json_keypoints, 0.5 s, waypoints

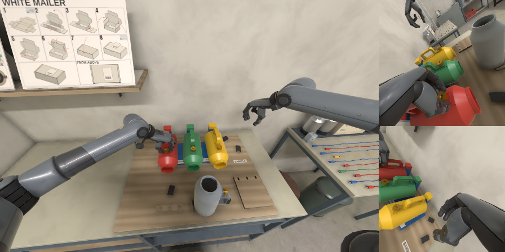R 590 -345 335, 0 1 -100, 91 42 0, 32, tips 17 23 124, 26 71 124, 6 71 125, -13 40 67. L 556 77 195, -1 2 -100, -28 96 2, 24, tips 17 -27 124, 25 -67 125, 6 -67 125, -13 -40 66. Base. Head -5 41. Camera 134 -7 723, 75 -6 -66, -9 -100 0
{"right": {"points": [590.7, -345.3, 455.2, 567.0, -355.5, 335.2, 613.9, -333.7, 335.3], "thumb": [17.3, 22.6, 123.6], "index": [25.7, 70.9, 124.3], "middle": [5.6, 70.8, 124.6], "ring": [-13.1, 40.3, 66.5]}, "left": {"points": [556.7, 74.3, 314.7, 549.9, 97.6, 195.2, 562.2, 55.7, 194.3], "thumb": [17.3, -26.8, 123.8], "index": [25.3, -66.9, 124.6], "middle": [5.6, -67.1, 125.1], "ring": [-13.1, -40.1, 66.0]}, "base": [0.0, 0.0, 0.000], "head": [-0.086, 0.721]}

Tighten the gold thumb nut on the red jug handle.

{"right": {"points": [591.0, -345.4, 455.0, 567.3, -355.7, 335.0, 614.1, -333.9, 335.0], "thumb": [17.9, 22.3, 123.1], "index": [25.5, 70.7, 124.3], "middle": [5.6, 70.7, 124.5], "ring": [-13.2, 40.3, 66.6]}, "left": {"points": [556.7, 74.7, 315.1, 555.3, 85.7, 195.2, 557.5, 64.9, 195.1], "thumb": [21.3, -62.4, 109.1], "index": [24.1, -49.0, 119.0], "middle": [5.6, -48.7, 117.2], "ring": [-13.1, -40.2, 64.0]}, "base": [0.0, 0.0, -0.001], "head": [-0.085, 0.721]}
